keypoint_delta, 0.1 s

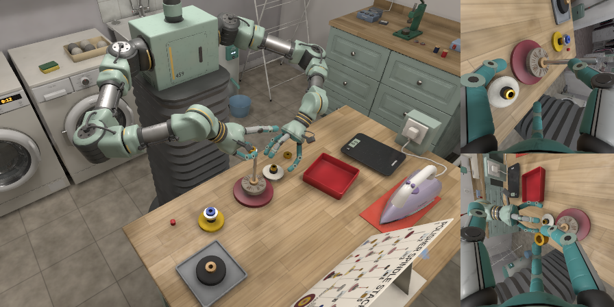R 70 676 755, 66 67 34, -68 73 -11, 73, tips 0 -93 142, 12 8 150, -22 12 148. L 165 816 858, -57 64 -52, -38 -76 -52, 110, tips 0 63 147, 54 -32 147, -55 -32 147. Base. Camera 941, 0 68 73, 100 0 0

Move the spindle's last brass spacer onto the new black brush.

R467524451500510472518488489t500500500i496500498m505499498 L482500485498498497502504501t500500500i500500500m500500500 B500500500
